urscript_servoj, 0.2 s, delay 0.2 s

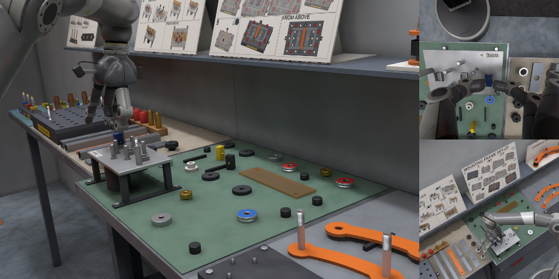R joints 32 34 62 82 -57 106 -72, 583 102 128, -16 5 -99, 38 92 -1, 14, tips 0 -20 158, 30 119 162, 0 17 160, -30 120 161. Torso joints 593. Base. Camera -133 -751 388, 76 60 -27, 60 -80 -9
servoj([0.5531, 0.5942, 1.0750, 1.4311, -0.9870, 1.8569, -1.2553])
rq_move(232)
set_thumb([0.000, -0.020, 0.158])
set_index([0.030, 0.119, 0.162])
set_middle([0.000, 0.017, 0.160])
set_ring([-0.030, 0.120, 0.161])
set_torso([0.593])
set_base([0.000, 0.000, 0.0000])

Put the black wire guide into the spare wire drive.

servoj([0.5601, 0.5948, 1.0562, 1.3538, -0.9679, 1.9336, -1.1216])
set_thumb([0.000, -0.019, 0.158])
set_index([0.030, 0.124, 0.157])
set_middle([0.000, 0.018, 0.160])
set_ring([-0.030, 0.125, 0.157])
set_torso([0.592])
set_base([0.000, 0.000, 0.0003])
